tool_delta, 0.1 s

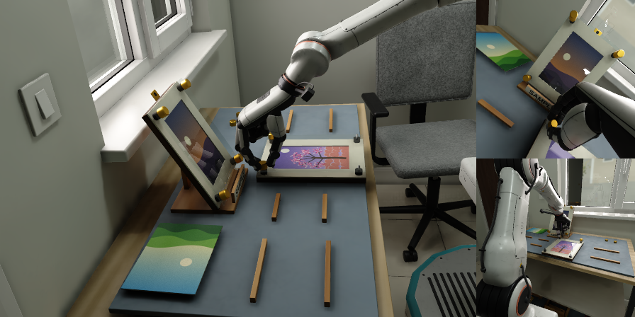R 6 565 1047, 1 100 -1, -99 1 11, 11, tips 19 50 176, 35 81 177, 8 83 178, -15 61 79, -31 59 72. Base. Camera 632, -5 47 88, 99 10 0

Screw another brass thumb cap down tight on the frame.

R500499505501499526489t508526491i497490496m499487494r500500500l501500500 B500500500
